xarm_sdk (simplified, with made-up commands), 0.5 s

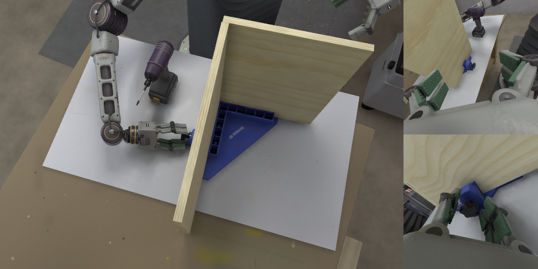R 519 -535 57, 46 86 -21, 47 -44 -77, 51. L 524 20 340, -17 -79 -59, -97 23 -3, 112. Camera 877 -660 1207, -27 16 -95, 50 87 0
right.set_servo_cartesian([519.3, -535.0, 57.5, -105.2, -37.3, -18.7])
right.set_gripper_position(386)
left.set_servo_cartesian([524.4, 19.6, 340.3, -177.1, -54.1, -105.7])
left.set_gripper_position(850)

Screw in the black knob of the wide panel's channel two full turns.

right.set_servo_cartesian([516.2, -531.7, 60.4, -120.7, -56.1, -7.1])
left.set_servo_cartesian([524.9, 19.6, 340.0, -177.2, -54.1, -105.6])
